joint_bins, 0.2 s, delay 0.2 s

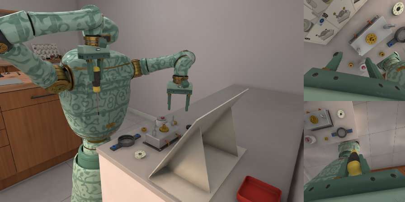R joints 151 45 -90 124 -84 122 -142, 318 -166 296, -1 0 -100, 5 -100 0, 29. L joints 120 33 -97 100 140 -109 47, 512 132 142, 0 -1 -100, -81 -58 1, 69. Torso joints 225. Base. Camera 960 -550 447, -63 70 -32, 74 67 2

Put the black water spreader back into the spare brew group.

128 128 128 128 128 128 128 44 123 147 129 127 124 124 111 161 128 128 128 128
